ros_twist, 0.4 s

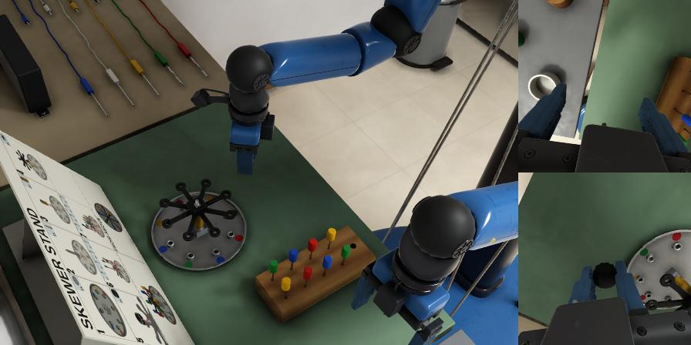R 516 -248 82, 0 0 -100, 69 72 0, 28. L 562 160 131, 17 0 -99, 0 -100 0, 94. Base. Camera 970 361 954, -40 -50 -77, -80 59 3

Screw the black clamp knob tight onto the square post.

right_twist: {linear: {x: 0.180, y: 0.046, z: 0.112}, angular: {x: 0.00, y: 0.02, z: 0.49}}
right_gripper: {position: 0.000}
left_twist: {linear: {x: 0.000, y: 0.000, z: 0.000}, angular: {x: 0.00, y: 0.00, z: 0.00}}
left_gripper: {position: 0.094}
cmd_vel: {linear: {x: 0.000, y: 0.000}, angular: {z: 0.000}}
